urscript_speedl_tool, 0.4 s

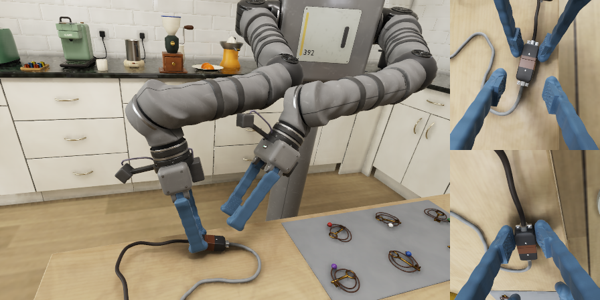R -32 372 368, 28 95 -16, -11 20 97, 27. L 36 328 390, -52 78 -35, -17 31 94, 48. Camera 1200, 3 44 90, 100 -6 0

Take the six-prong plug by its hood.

speedl(in_tool([-0.012, 0.001, -0.001, 0.08, -0.01, -0.10]), a=5) # right
rq_move(255) # right
speedl(in_tool([0.000, 0.000, 0.000, 0.00, 0.00, 0.00]), a=5) # left
rq_move(156) # left
